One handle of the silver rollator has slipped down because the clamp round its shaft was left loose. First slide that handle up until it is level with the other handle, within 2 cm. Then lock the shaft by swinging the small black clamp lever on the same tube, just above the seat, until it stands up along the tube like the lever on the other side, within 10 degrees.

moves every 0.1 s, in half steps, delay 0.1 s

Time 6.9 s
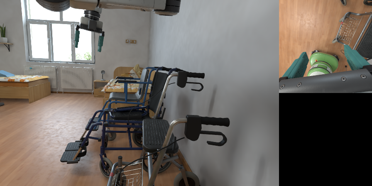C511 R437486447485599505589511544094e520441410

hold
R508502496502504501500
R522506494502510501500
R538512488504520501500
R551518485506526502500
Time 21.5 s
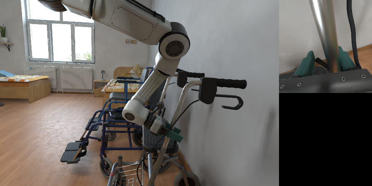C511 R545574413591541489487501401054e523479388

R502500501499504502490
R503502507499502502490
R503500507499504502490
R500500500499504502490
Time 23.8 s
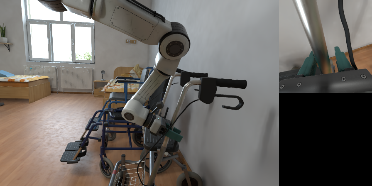C511 R544574412591541487486500401047e524479388

R433468511
R424460519500500503540
R428452534501500508540
R439444550502500514538
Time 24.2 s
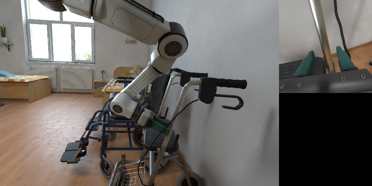C511 R528565417589544488487500401065e523478393

R451440561503500520500
R459442564503500520500
R461444563503500520500
R464450556503500517500
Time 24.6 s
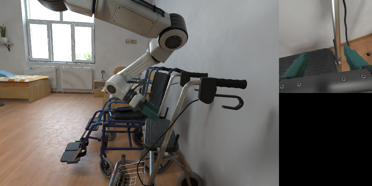C511 R519554428583554489487500401094e524471396

R475462541502500514500e500460524
R484476525501500508500e496462529
R492488514
hold
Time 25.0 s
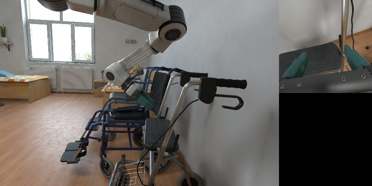C511 R514547436578562490487500401094e523464401

hold
hold
hold
hold
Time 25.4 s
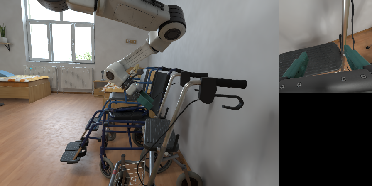C511 R514547437578562490486500401094e523463402

hold
hold
hold
hold
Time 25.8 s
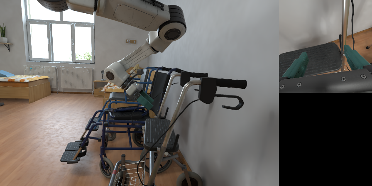C511 R514547436578562490486500401094e523463402

done
